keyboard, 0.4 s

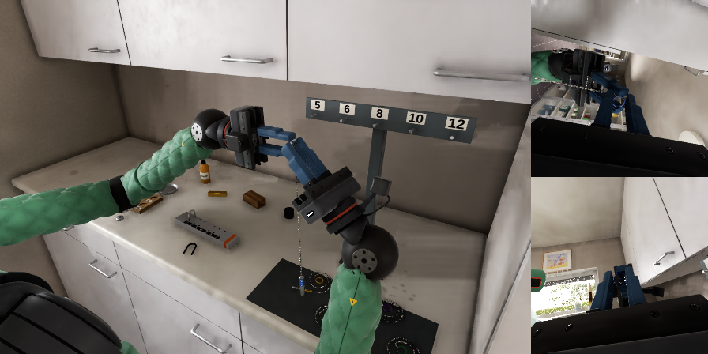R 42 220 529, -53 -66 53, 70 0 71, 19. L 31 219 547, 74 -7 -67, -5 -100 5, 19. Camera 631, -2 46 89, 100 4 0

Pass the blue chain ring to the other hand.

R> x1 L> f1 z30
